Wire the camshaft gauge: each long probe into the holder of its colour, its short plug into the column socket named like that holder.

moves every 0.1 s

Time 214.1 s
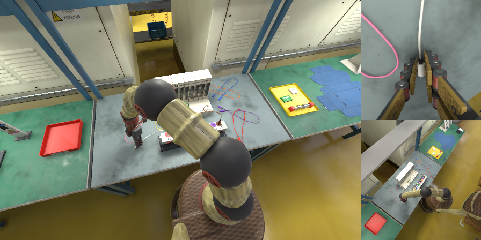C558 R435722340495598479578490438012e489573310

R501481500
R501473500
R502462501504499497500
R504455502507499494500
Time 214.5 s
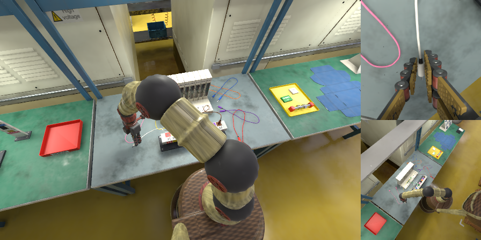C558 R436710341497598482578491438012e492567307

R506444505511499492500
R510438508512498490500
R513433512513498490500
R517435514513499489500
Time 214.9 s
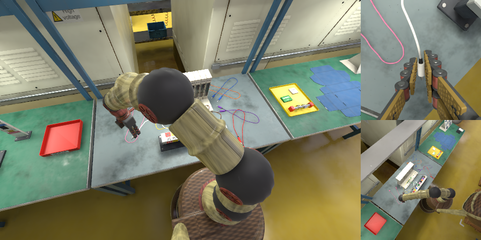C558 R440686345509600499578492438012e498554297

R519435517513500490500
R520436519512500490500
R522437520512500490500
R523438521512500489500
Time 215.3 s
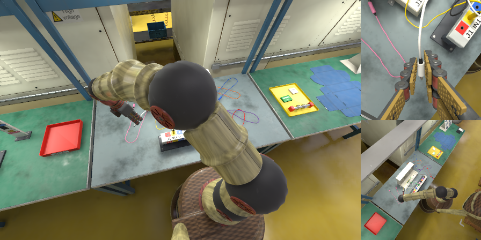C558 R446665352520597513577493437012e506544289

R524439522512500490500
R525439524512500490500
R526439525512501490500
R527440525512501490500
